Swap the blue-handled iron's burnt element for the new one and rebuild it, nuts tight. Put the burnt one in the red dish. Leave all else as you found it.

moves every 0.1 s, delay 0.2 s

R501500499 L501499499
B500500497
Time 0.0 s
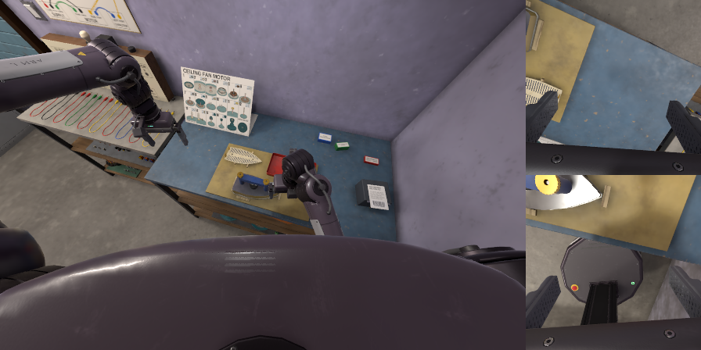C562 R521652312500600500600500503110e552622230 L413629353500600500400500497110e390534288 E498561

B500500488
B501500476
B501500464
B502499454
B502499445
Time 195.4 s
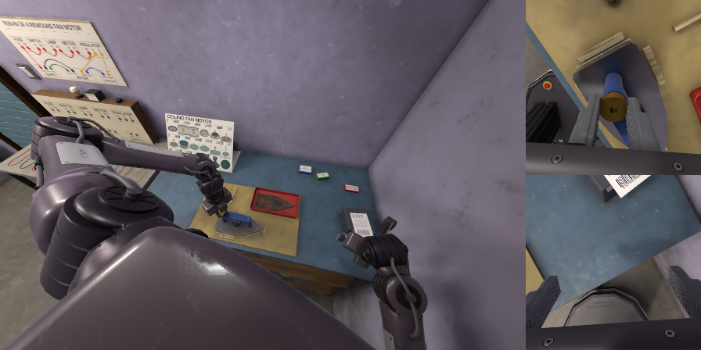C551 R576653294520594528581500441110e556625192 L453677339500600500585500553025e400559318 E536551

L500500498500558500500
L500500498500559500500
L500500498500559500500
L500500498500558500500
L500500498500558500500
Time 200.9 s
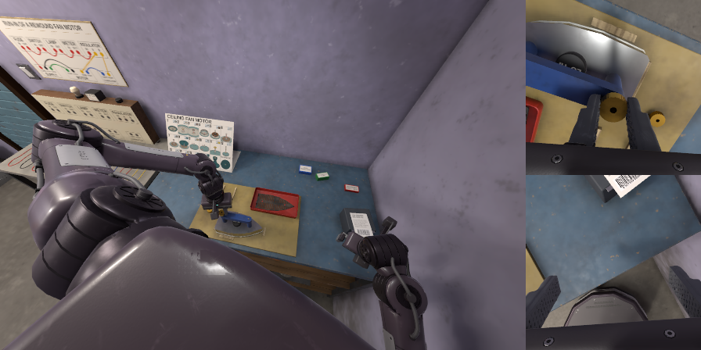C551 R576653294520594528581500441110e556625192 L454677339500600500401500514025e400560317 E536551

L500499499500559500500
L500499499500558500500
L500499499500558500500
L500499499500558500500
L500499499500559500500
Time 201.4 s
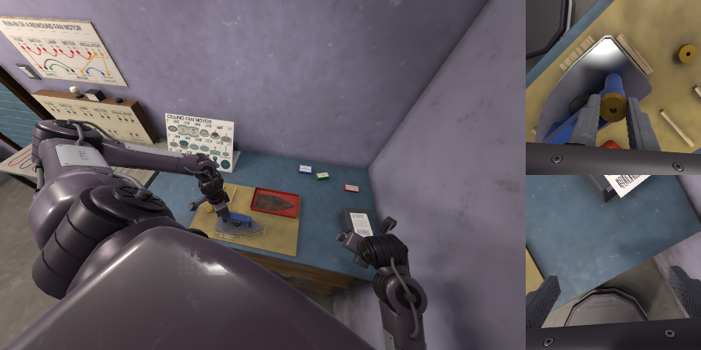C551 R576653294520594528581500441110e556625192 L454677339500600500468500595025e400560317 E536551

L500499499500559500500
L500499499500559500500
L500499499500559500500
L500499499500559500500
L500499499501558500500
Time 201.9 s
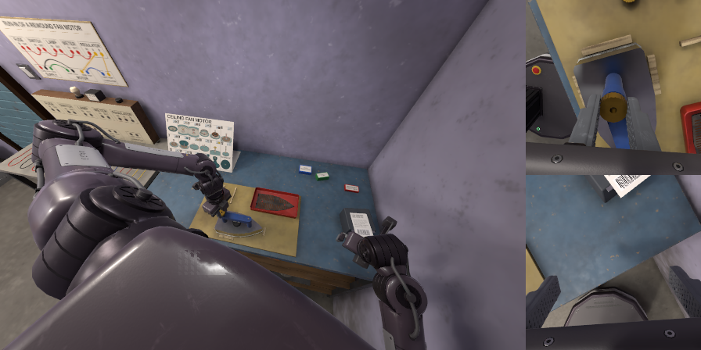C551 R576653294520594528581500441110e556625192 L454677339500600500571500570025e400560317 E536551

L500499499501559500500
L500499499500559500500
L500499499500559500500
L500499498500560500500e502498503
L500499498501560500500
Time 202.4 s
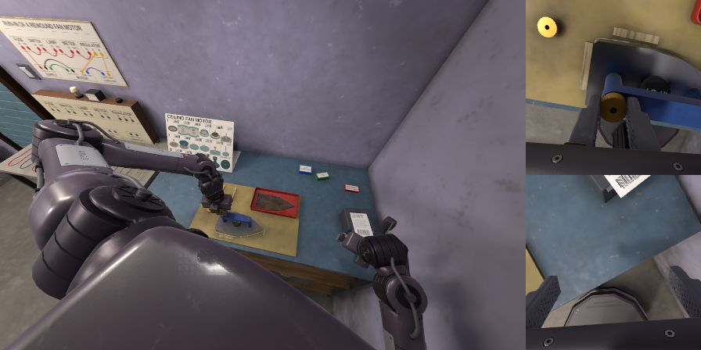C551 R576653294520594528581500441110e556625192 L453677339500600500595500469025e400560317 E536551

L500499499500560500500
L500499498500560500500
L500499499500560500500
L500499499500556500500
L501499499500536500500
